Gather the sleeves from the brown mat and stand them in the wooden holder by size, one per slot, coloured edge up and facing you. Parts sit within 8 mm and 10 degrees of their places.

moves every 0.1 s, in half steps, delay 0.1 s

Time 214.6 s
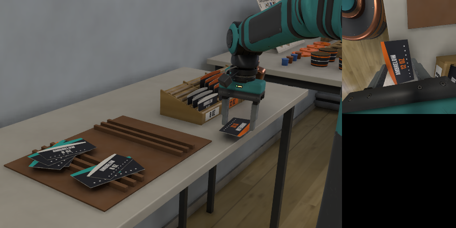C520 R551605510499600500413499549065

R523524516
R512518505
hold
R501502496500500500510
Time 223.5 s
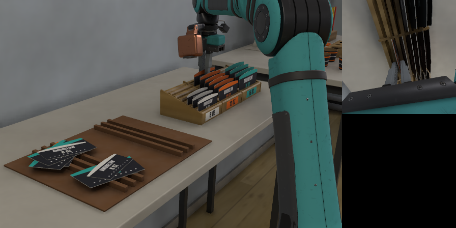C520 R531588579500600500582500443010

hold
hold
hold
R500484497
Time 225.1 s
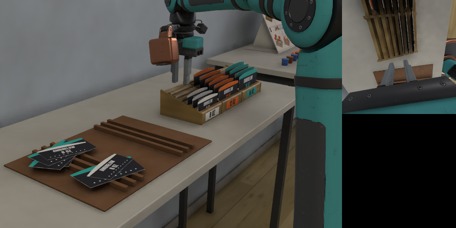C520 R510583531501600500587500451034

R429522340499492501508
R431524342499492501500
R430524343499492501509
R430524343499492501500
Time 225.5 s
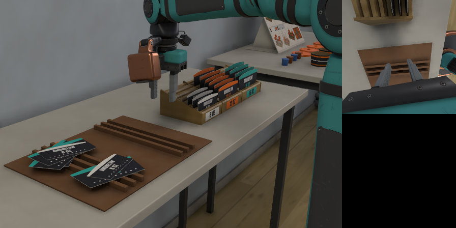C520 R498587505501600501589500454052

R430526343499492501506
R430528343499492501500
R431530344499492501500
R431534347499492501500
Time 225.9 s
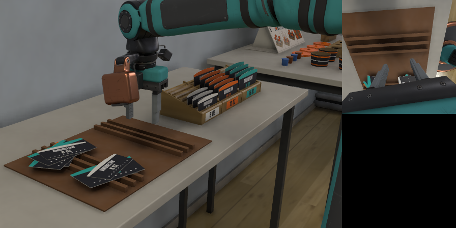C520 R486591479501600501591500459058

R434536353499492501500
R442536371499494501500
R453536397
R472532433
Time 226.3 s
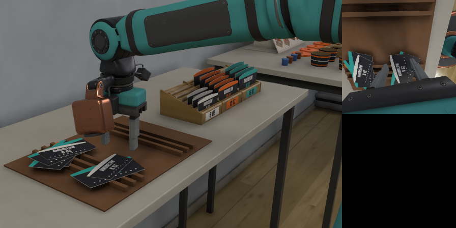C520 R475598456501600501593500462058

R486526465499498501500
R495516487
hold
R499500499499500501500
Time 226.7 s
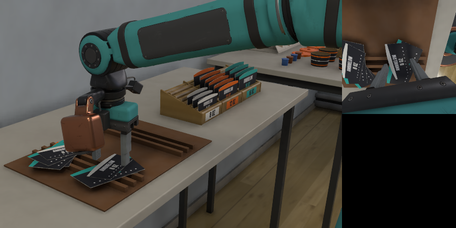C520 R473602450501600501593500463058

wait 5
R503498500
hold
hold
R501498501
hold
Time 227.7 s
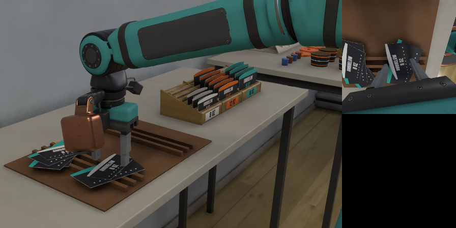C520 R473602450500600500593500463058

hold
hold
R501508499
R501516499
R500518500
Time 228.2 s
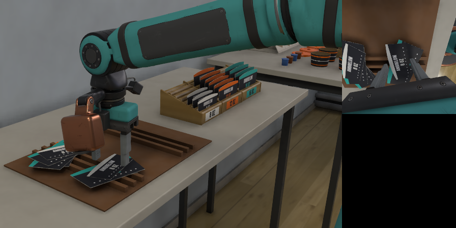C520 R473603450500600500593500463058

R500512500
hold
hold
hold
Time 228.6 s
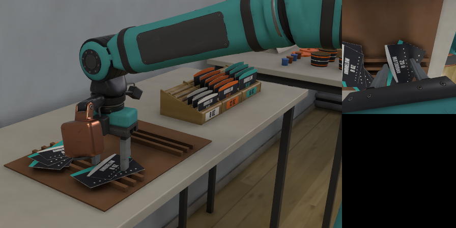C520 R472605450500600500593500463058

R501500499500500500492
hold
hold
R501500499500500500492
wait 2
R501492499
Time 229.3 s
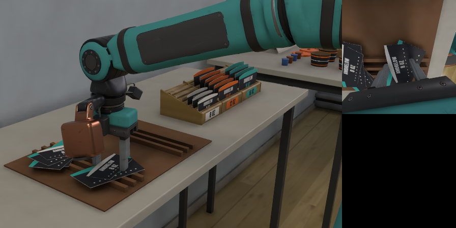C520 R472605450500600500593500463055

R506484503500502500500
R523472516500510500500
R544466532500524500500
R563470547500552500500
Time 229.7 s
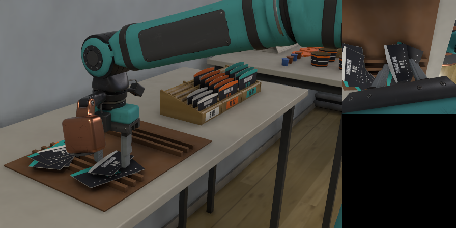C520 R474603451500600500592500460055

R575478555500578500500
R577488558500598500500
R577492558501604499500
R577494558501606499500
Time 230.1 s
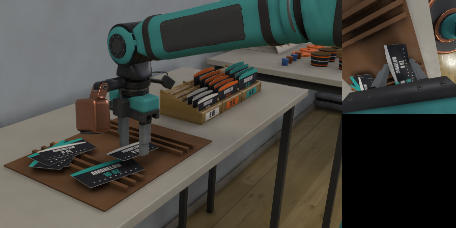C520 R487600461500600499560499420055

R579496559501608499500
R583498563503608500500
R588500564501608499500
R591502567501606499500
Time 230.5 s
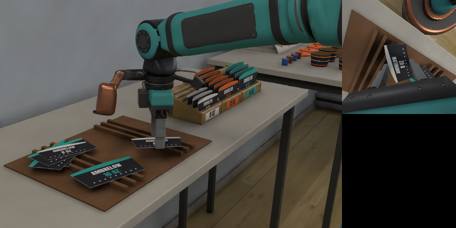C520 R499599470499600499510499400055

R592502568501608499500
R594504570503608497500
R594504570503608497500
R594504570501606499500
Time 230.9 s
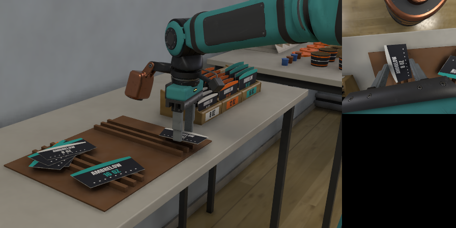C520 R514600482499600499450499414055

R592506568501606499500
R592506565501606499500
R591508564501608499500
R586508563500608497500
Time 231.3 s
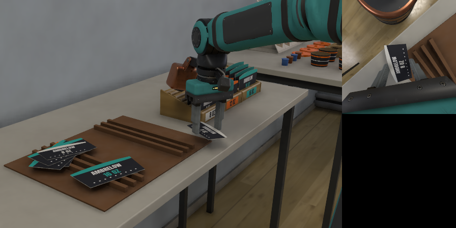C520 R529601493499600500409499459055

R585510561500608497500
R582510559500606497500
R582512559500604497500
R582516559501588499500
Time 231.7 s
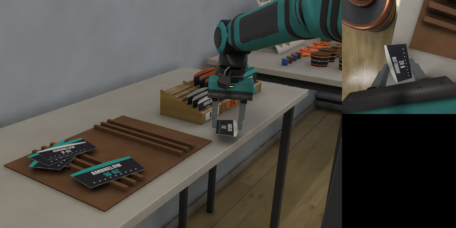C520 R543603503499600499402499520055

R579520556503570497500
R563526544503542497500
R544528529
R525524515
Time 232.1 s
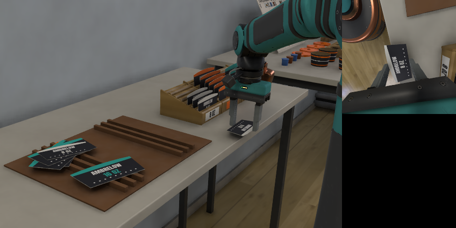C520 R555607512499600500417499555055

R512518505500502500500
hold
R501502499500500500510
hold
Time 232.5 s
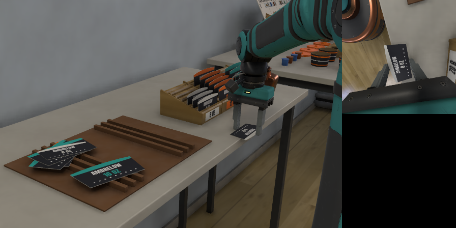C520 R557610514500600500418500557055

hold
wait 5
R498498496
hold
hold
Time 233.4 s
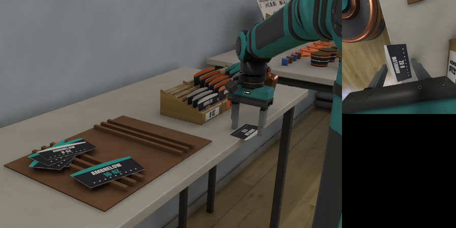C520 R557610514500600500417500556065

hold
R501496499
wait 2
R503492497505500507500
R503488497511500515500
R504484496520500529500
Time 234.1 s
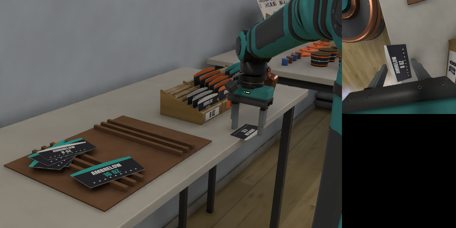C520 R557609514498600501417498556065

R506484497526500537500
R508486497530500544500
R510490495532500545500
R512494492532502545500
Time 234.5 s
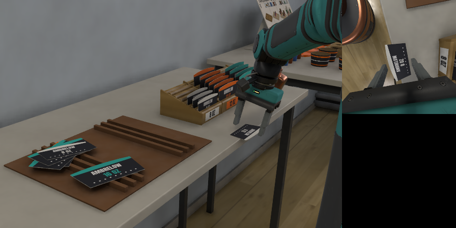C520 R558608514481597513419477555065

R514496491532502545495
R514498491532502545500
R512496490532500545495
R511498491532500545500
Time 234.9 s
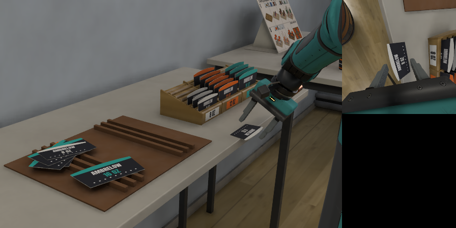C520 R559607513456585529430448548060

R511500491532500545494
R510502493532500545500
R505502494532500545493
R503502497532500545500
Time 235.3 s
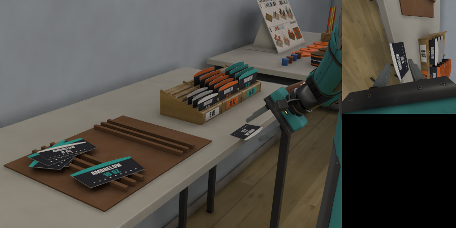C520 R561607511437565543447424536049

R500502500532502545493
R497502503532502545500
R493500505530500544495
R489498506527500538500
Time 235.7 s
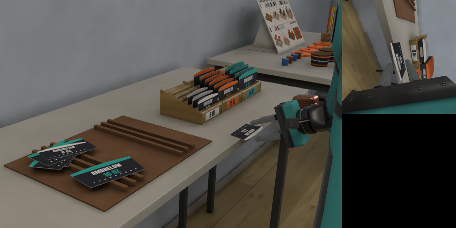C520 R561608511424538552469407521035

R489498506520500532500
R493496505512500519500
R497498500506500511470
R499496499
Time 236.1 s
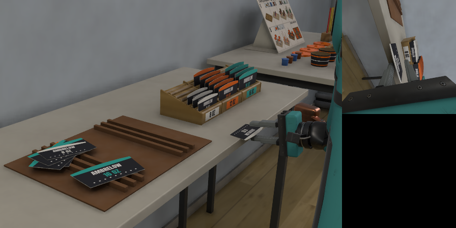C520 R559608513418516556487401509030

hold
hold
hold
hold
R500486497
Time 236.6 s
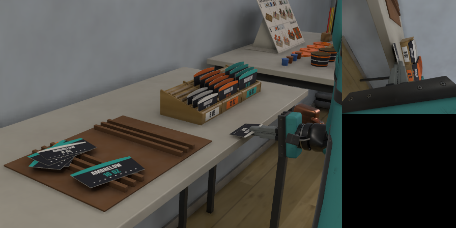C520 R559608513418514556489401508000

R499472499501500496500
R492444506506496479500
R482426514511492458500
R477422519523486437500
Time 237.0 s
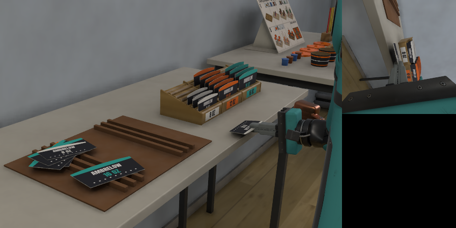C520 R559605513418516556486401507000

R474430522531478422500
R473442524539470416500
R471448525542464416500
R469454528542456419500
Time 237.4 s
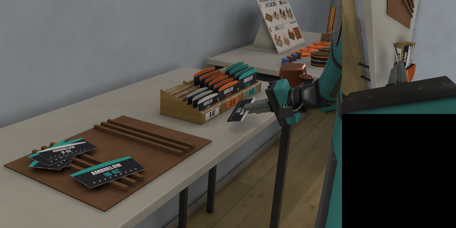C520 R554593517424540551448415489000

R467454530540452420500
R465458533536446422500
R465460533534442425500
R460462534529436427500
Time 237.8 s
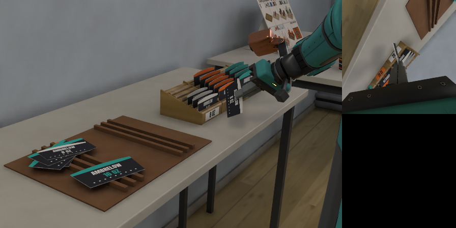C520 R548585523437565542424458451000

R460464534527432429500
R459466536521428433500
R458470537518426436500
R456472539513422439500
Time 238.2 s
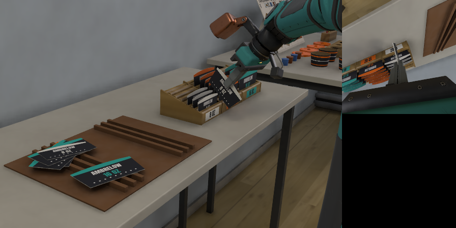C520 R542581528451581533437493423000

R455476537509418440500
R456476536505416445500
R456480536501414446500
R458482534496412451500
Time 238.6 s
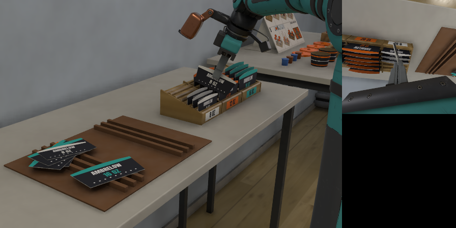C520 R535577535470593520480515403000

R458486534492410455500
R460490531490406461500
R463492528489404468500
R466498528492404476500
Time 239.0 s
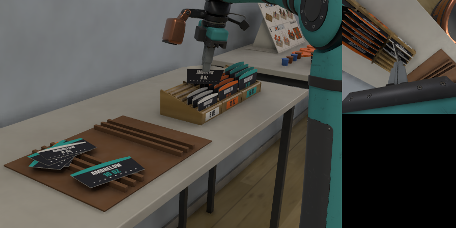C520 R527575541490599507535510407000

R467502527494408486500
R474510522495430493500
R482518514497458497500
R492514506
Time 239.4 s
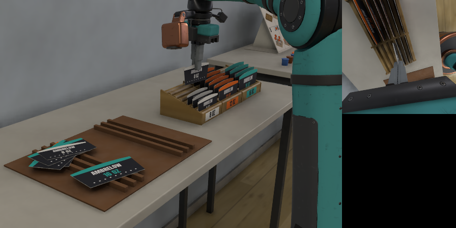C520 R522575546500600500578500437000

hold
hold
hold
R500512497
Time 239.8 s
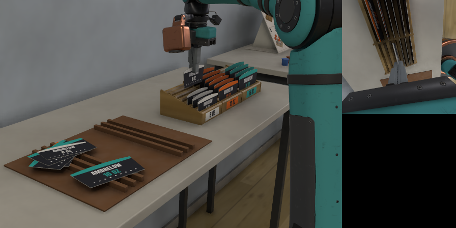C520 R521577547500600500583500444000

R499526499
R499536499
R500536497
R500536497
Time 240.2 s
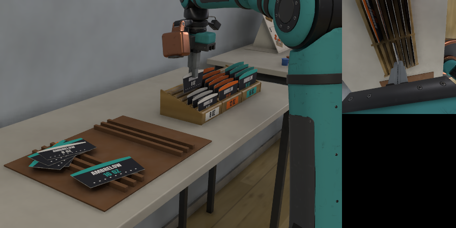C520 R520582547500600500582500443000

R503538497
R501538499
R501538499
R500528497
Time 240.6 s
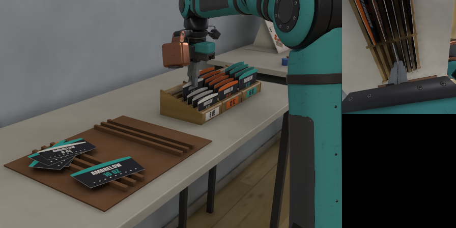C520 R521589547500600500582500443000

R500518497
R500508497
R500502497500500500510
hold
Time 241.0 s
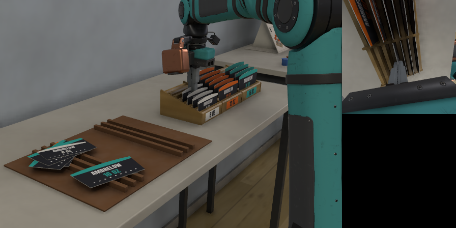C520 R521592547500600500582500443000

hold
hold
hold
hold
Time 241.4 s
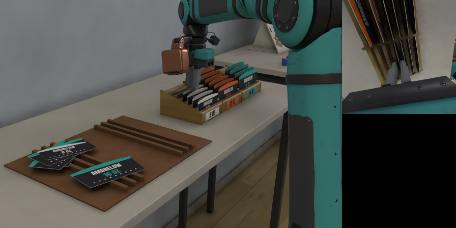C520 R520592547500600499582500443010

hold
R503484497
R500472492
R489454471
R473446440503502500500
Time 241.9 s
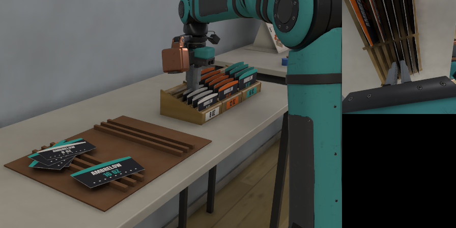C520 R521591547500600499582500443010

R453458400503508500500
R441476369500512500500
R433498351500514500500
R430508346499512501515
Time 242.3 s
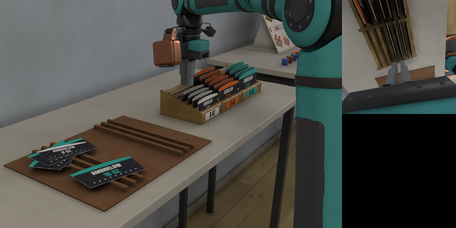C520 R514584534500600501580500440010

R430514343499512501500
R430516343499512501530
R430518343499512501500
R428520345499510501515
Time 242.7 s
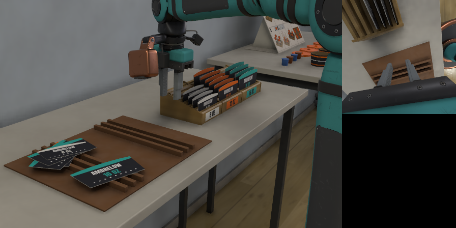C520 R502586509500600501576500435041

R428522345499510501500
R428524345499510501514
R428526345499512501500
R430528346499512501509
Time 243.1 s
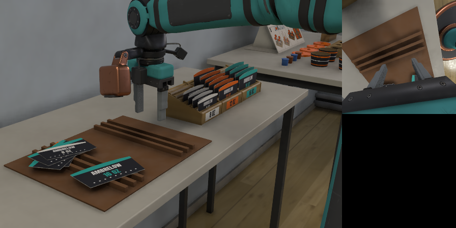C520 R490590483501600501571500430070

R431532350499512501500
R434536356499512501500
R444538375499510501500
R455536401499508501500
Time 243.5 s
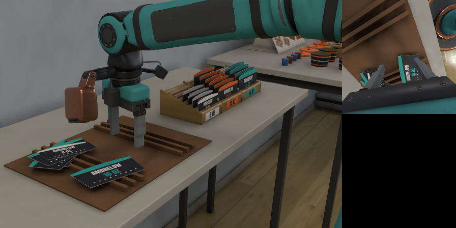C520 R479595458501600501566500425079

R472534436
R484528467
R495518487
hold
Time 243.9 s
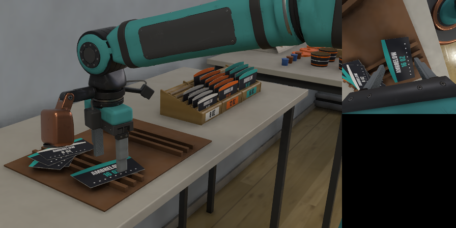C520 R473601445501600501564500423079

hold
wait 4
R501498501
hold
hold
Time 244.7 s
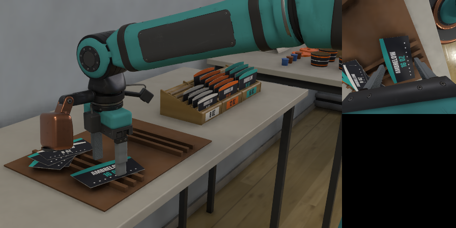C520 R472603445500600500564500423079

hold
R501508499
R501516499
R501518499
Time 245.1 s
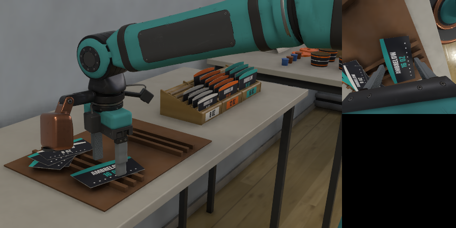C520 R472603445500600500564500423079

R501514499
hold
hold
hold
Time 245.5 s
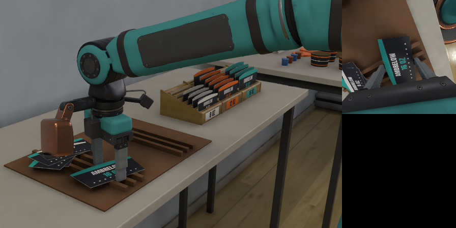C520 R472606445500600500564500423079

R501498501500500500492
hold
R500498500500500500492
R501498499
hold
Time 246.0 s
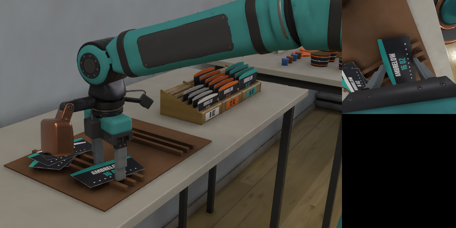C520 R472606445500600500564500423075

hold
R501490499
R504482501
R521472516500506500500
R541468532500518500500
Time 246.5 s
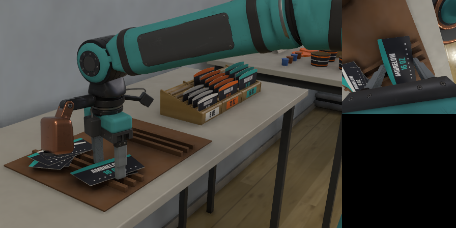C520 R473604445500600500564500423075

R563470552500546500500
R579478565500572500500
R585486570501592501500
R587492571503600500500
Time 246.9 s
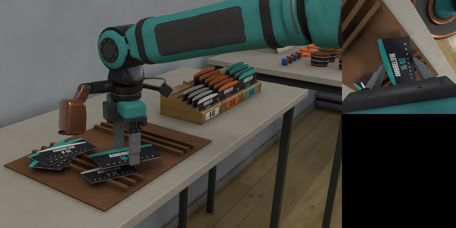C520 R483600454500600499540499408075

R588496573501604499500
R591498575501604499500
R597498578501604499500
R600500581501604499500
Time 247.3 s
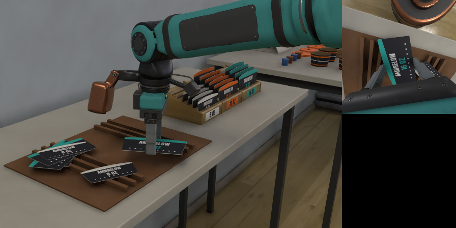C520 R497600466499600499482499402075

R601500582501602499500
R604502585501602499500
R604504585503602497500
R605506583503602497500
